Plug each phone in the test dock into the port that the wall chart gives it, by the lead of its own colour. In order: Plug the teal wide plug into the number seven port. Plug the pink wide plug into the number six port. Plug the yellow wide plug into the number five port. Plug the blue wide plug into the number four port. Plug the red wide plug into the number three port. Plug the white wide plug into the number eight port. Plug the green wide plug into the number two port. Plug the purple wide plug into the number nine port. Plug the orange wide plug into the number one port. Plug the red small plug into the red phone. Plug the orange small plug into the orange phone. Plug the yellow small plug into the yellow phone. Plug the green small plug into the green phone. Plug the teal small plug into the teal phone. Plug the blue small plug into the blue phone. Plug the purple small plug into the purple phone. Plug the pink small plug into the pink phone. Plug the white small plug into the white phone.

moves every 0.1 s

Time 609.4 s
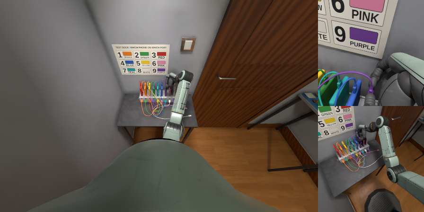C555 R516659415456590505511500599004t523540628i529573630m508553579r487551570e518644306

hold
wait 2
Rt499501501i497500500m500499511r500498510
Rt499504501i496496500
Rm500500508
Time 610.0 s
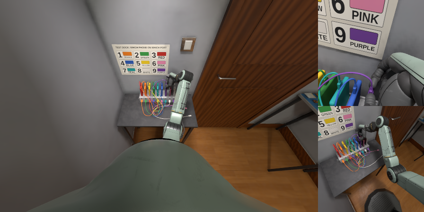C555 R516658415456590505511500599002t523541628i526573631m508552588r487549578e518643307

R500500500t500504500i499495500
Rt500502498i500497498
Rt501508495i502491495m500500497r500500497
Rt502515491i503486491m500500496
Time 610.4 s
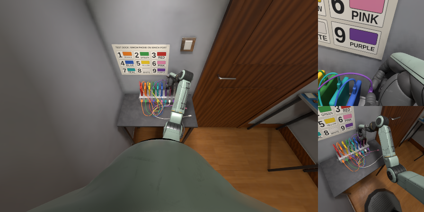C555 R516658415456590505511500599000t522543628i525570630m508552589r487549579e518643307

Rt502516491i503485491r500500496
Rt502517492i502484491m500500496r500500497
Rm500500496r500500497
Rt502517491m500500496r500500497
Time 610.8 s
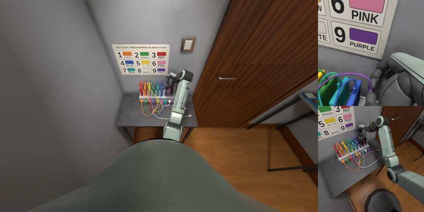C555 R516658415456590505511500599000t522544628i527569630m508552583r487549575e518643307

Rm500500496r500500497
R500500500i501484490m500500496r500501497
Rm500500496r500501497
hold
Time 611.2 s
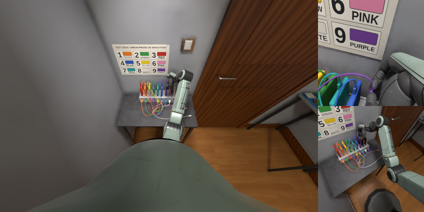C555 R516658415456590505511500599000t521543628i524570631m508552578r487550571e518643307

Rm500501498r500501497
R500502500
R500504499
R500506499m500501499r500501499
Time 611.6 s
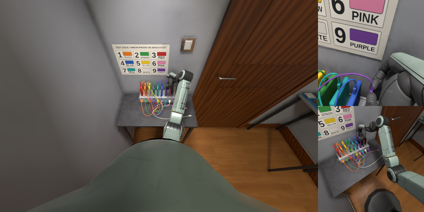C555 R516658415456590505511500599000t521543628i524570631m508553576r487551568e518643307

R500509499
R500511499
R500512499
R499513499
